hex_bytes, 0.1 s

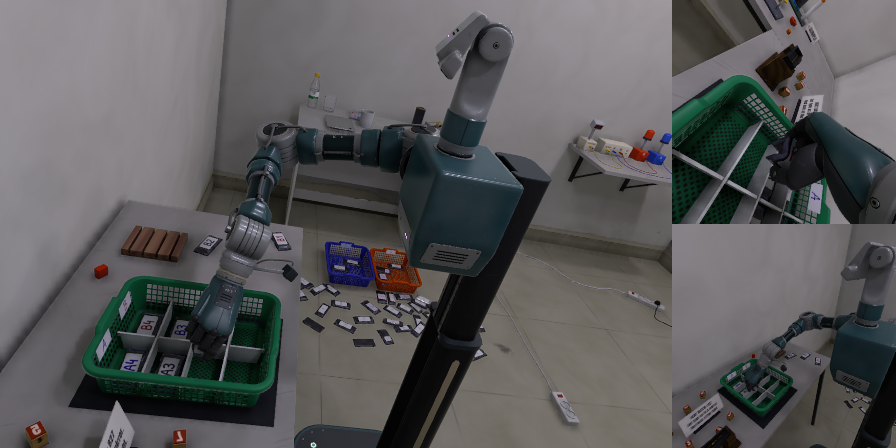R -108 681 650, -31 95 5, 4 6 -100, 20, tips 15 22 125, 15 72 126, 7 43 71, -10 41 65, -22 39 58. Base. Camera 784, 10 49 87, 98 -21 0

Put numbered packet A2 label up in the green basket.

8348088A9800800800F1D800800800800800800800800800800800800800800800800800800
